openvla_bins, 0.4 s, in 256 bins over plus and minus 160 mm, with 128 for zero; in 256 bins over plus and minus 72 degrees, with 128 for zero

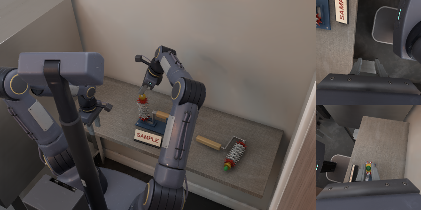R -71 -65 1487, -45 58 68, 17 -69 71, 14. L -265 98 1417, 5 72 69, -38 65 -65, 38. Base. Camera 1192, -4 -72 -69

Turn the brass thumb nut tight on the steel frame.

128 134 134 128 128 128 0 129 128 128 128 128 128 89 128 128 128
